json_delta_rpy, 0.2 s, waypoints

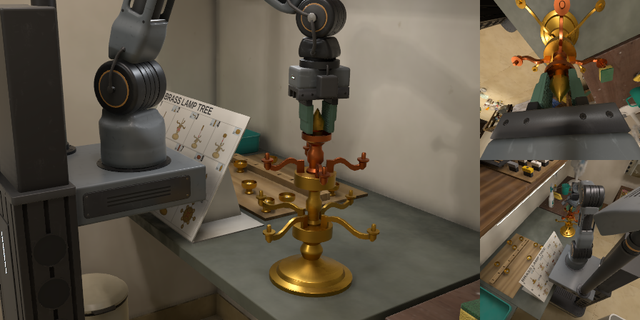R 262 -360 301, 0 0 -100, 95 -32 0, 29. Base. Camera -419 -1150 533, 53 80 -28, 84 -55 1

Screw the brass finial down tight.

{"arm": {"position": {"x": 0.0, "y": 0.0, "z": -0.1}, "rotation": {"roll": 0.0, "pitch": 0.0, "yaw": -29.0}, "grip": 0.00}, "base": {"forward": 0.0, "left": -0.1, "turn_left": 0.0}}
